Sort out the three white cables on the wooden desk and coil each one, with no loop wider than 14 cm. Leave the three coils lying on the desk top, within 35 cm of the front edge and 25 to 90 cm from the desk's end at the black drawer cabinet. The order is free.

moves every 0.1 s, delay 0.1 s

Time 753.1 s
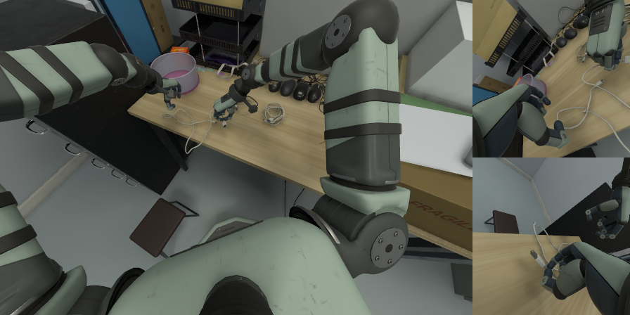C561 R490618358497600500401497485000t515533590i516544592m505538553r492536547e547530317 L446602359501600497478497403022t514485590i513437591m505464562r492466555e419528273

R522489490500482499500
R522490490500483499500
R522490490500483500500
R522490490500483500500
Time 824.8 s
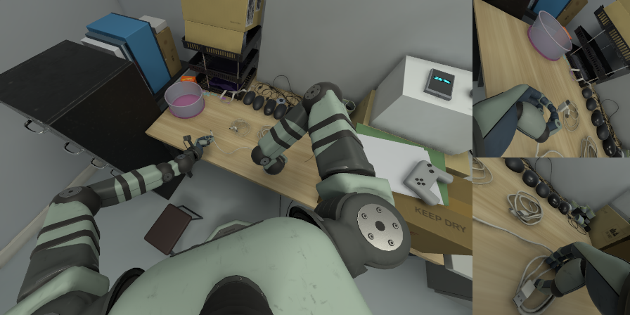C561 R546669334496600509582498557033t513516604i517562606m504562605r490563602e549569330 L475647356582510556550439438000t514468591i516458592m505462553r492464547e402599271

R503502498498545500500e467482498 L517506496489497501500
R503502498499546500500e479487498 L518506496489497501500
R503501498499546500500m499501501 L519506496488496502500
R502501498499542500500e502504500 L518506496488496502500
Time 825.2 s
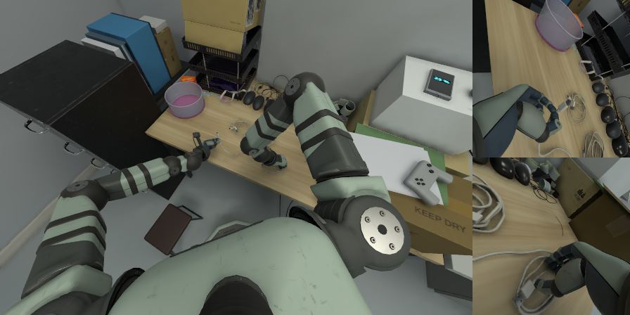C561 R547669334502600509600498494033t513516604i517562606m504561605r490563602e541564329 L483651354579521557554431451000t514468591i516458592m505462553r492464547e407598275

R501501499499527501500 L512503498
R500501498499510501500
L499500498499500500500
R499501498m499502501 L499499498
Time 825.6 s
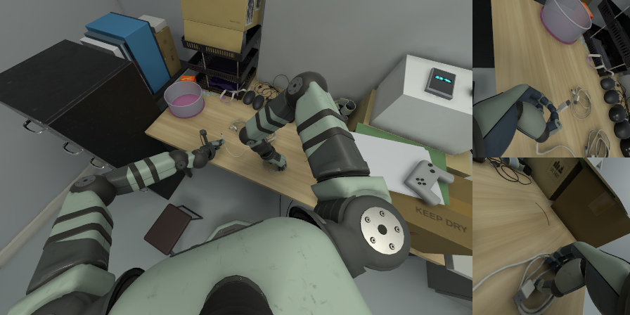C561 R547668334504600508595498470033t513516604i517562606m504561605r490562602e541564329 L485652354578526557555429457000t514468591i516458592m505462553r492464547e409598277

hold
Rm499502501
R500501499500503501500
R501501499500519501500 L501500499496499500500
